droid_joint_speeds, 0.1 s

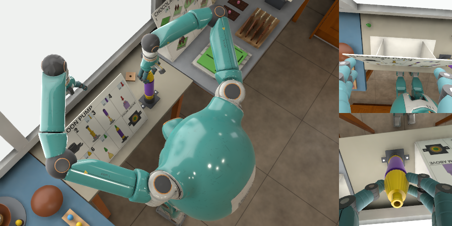R joints 112 71 -78 119 -71 87 165, 397 -168 223, 1 1 -100, 6 100 1, 31, tips 0 -24 145, 12 24 145, -12 25 146. L joints 117 58 -64 79 -73 114 -37, 497 179 376, 0 0 -100, 0 -100 0, 126, tips 0 75 145, 12 -74 147, -12 -74 147. Torso joints 461. Base. Camera -76 444 1466, 21 -38 -90, -80 -60 6

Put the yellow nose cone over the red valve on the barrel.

[0.05, 0.02, 0.04, -0.01, 0.06, 0.06, 0.00, 0.87, 0.000, -0.110, 0.055, 0.000, 0.087, 0.037, 0.000, 0.087, 0.038, 0.00, 0.01, 0.01, 0.03, 0.01, 0.00, 0.01, 0.00, 0.000, 0.000, 0.000, 0.000, 0.000, 0.000, 0.000, 0.000, 0.000, 0.000, 0.000, 0.000, 0.00]
